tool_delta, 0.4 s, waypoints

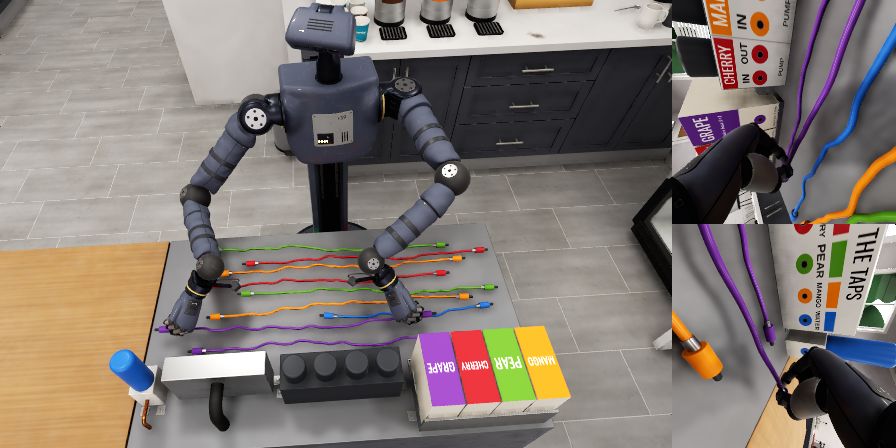R -480 1143 530, -73 69 0, 8 8 -99, 0, tips 13 42 123, 17 60 127, 7 45 62, -10 44 55, -23 43 50. L 211 1142 566, 72 68 14, -5 -14 99, 0, tips 15 -43 123, 15 -61 126, 7 -45 62, -10 -43 56, -22 -42 51. Base. Camera 2052, -1 79 62, 100 2 0

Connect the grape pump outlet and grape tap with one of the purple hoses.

R487441485506498483500t505523490i505467484m500500499r500500500l501499501 L489562489488496524500t508459471i512550467m500500500r499500501l501501501 B500500500
